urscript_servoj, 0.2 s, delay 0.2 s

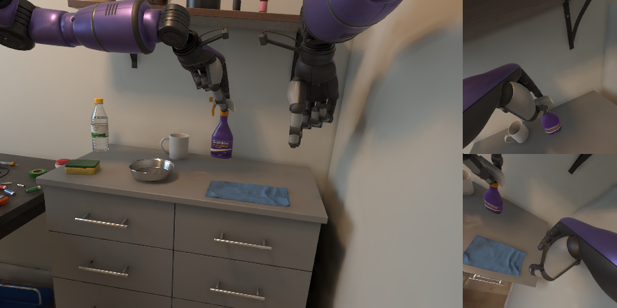R joints 75 -11 -86 45 63 -60 27, 856 208 352, -16 -10 -98, 82 54 -19, 36, tips 26 39 218, 26 126 220, 11 76 129, -17 70 116, -37 68 104. L joints 31 55 -43 116 6 -78 97, 806 513 418, 41 -5 -91, -69 -67 -28, 7, tips 26 -57 218, 28 -102 219, 12 -79 109, -17 -74 98, -38 -74 89. Torso joints 728. Camera 153 -371 553, 60 75 -29, 79 -60 8
servoj([1.3072, -0.1860, -1.5047, 0.7866, 1.0944, -1.0408, 0.4672]) # right
rq_move(200) # right
set_thumb([0.026, 0.039, 0.218]) # right
set_index([0.026, 0.126, 0.220]) # right
set_middle([0.011, 0.076, 0.129]) # right
set_ring([-0.017, 0.070, 0.116]) # right
set_little([-0.037, 0.068, 0.104]) # right
servoj([0.5342, 0.9629, -0.7552, 2.0164, 0.1083, -1.3651, 1.6854]) # left
rq_move(244) # left
set_thumb([0.026, -0.057, 0.218]) # left
set_index([0.028, -0.102, 0.219]) # left
set_middle([0.012, -0.079, 0.109]) # left
set_ring([-0.017, -0.074, 0.098]) # left
set_little([-0.038, -0.074, 0.089]) # left
set_torso([0.728])

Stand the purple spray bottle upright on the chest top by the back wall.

servoj([1.3090, -0.1911, -1.5034, 0.7780, 1.0989, -1.0462, 0.4600]) # right
rq_move(201) # right
set_thumb([0.026, 0.038, 0.217]) # right
set_index([0.026, 0.125, 0.220]) # right
set_middle([0.011, 0.077, 0.130]) # right
set_ring([-0.018, 0.070, 0.116]) # right
set_little([-0.037, 0.069, 0.103]) # right
servoj([0.6136, 0.8421, -0.7514, 1.8028, 0.0872, -1.2679, 1.6155]) # left
rq_move(255) # left
set_thumb([0.032, -0.083, 0.210]) # left
set_index([0.031, -0.080, 0.211]) # left
set_ring([-0.017, -0.075, 0.098]) # left
